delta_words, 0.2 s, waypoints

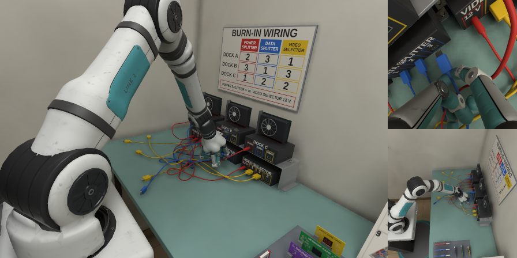R 145 457 851, 44 84 32, -68 54 -49, 39, tips 0 28 99, 8 -2 147, 16 22 108, -16 22 108, -8 -3 147. Base. Camera 1305, 2 36 93, 100 -6 0

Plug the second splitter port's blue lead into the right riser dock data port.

R right 7 up 83 near 29 tipaway 0 close 1t500499500i480500487m500500500r500500500l519504487 B500500500
